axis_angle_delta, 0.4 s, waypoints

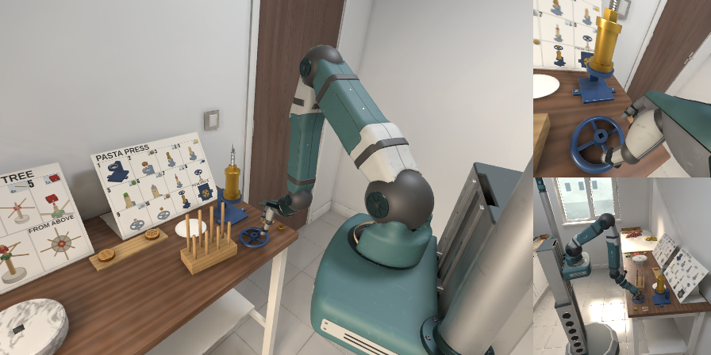R 437 -221 921, 32 18 -93, 49 -87 0, 44, tips 15 8 125, 15 90 126, 6 44 74. Base. Camera 78 519 1528, 39 -80 -45, -88 -47 8

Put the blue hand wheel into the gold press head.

position: 1.1 0.6 -1.6; rotation: -0.05 0.06 1.00 1.9; gripper: 3.0; thumb: 0.0 1.0 0.0; index: 0.0 -1.2 -0.1; middle: 0.0 0.0 0.1
base: 0.0 0.0 0.0
